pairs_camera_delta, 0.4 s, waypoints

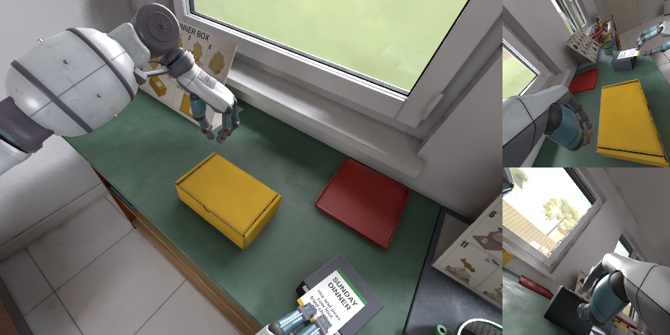R 95 278 424, 73 -1 69, 45 -74 -49, 25, tips 22 35 153, 30 81 154, 6 81 154. L -92 -86 611, -6 65 76, -99 -15 5, 4, tips 22 -46 154, 30 -70 154, 6 -70 154. Base. Camera 1347, 6 -65 -76

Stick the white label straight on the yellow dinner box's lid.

R: position x=+16 y=-7 z=+7 rotation rx=+0.1 ry=-0.1 rz=-0.1 grip=-1 thumb thumb_x=+0 thumb_y=+0 thumb_z=+0 | L: position x=+0 y=+0 z=+0 grip=-1 thumb thumb_x=+0 thumb_y=+0 thumb_z=+0 index index_x=+0 index_y=+0 index_z=+0 middle middle_x=+0 middle_y=+0 middle_z=+0 | base forward=+0 left=+0 turn_left=+0.0
